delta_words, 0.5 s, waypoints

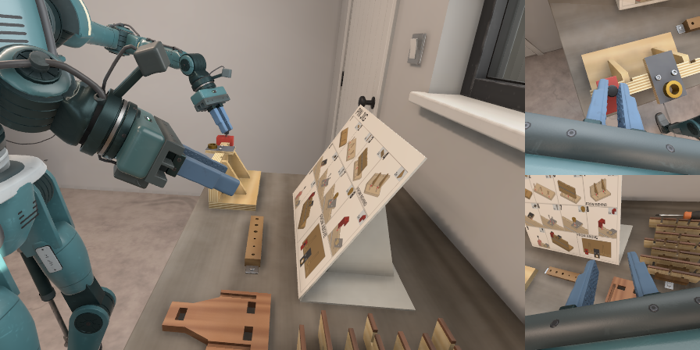R -43 156 379, 80 51 33, 39 -1 -92, 39. L -97 241 970, 50 82 -28, -52 2 -86, 13. Base. Camera 1240, 2 37 93, 100 -5 0

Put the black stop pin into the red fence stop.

R right 0 tipaway 0 L down 13 tipaway 0 close 13 B500500500
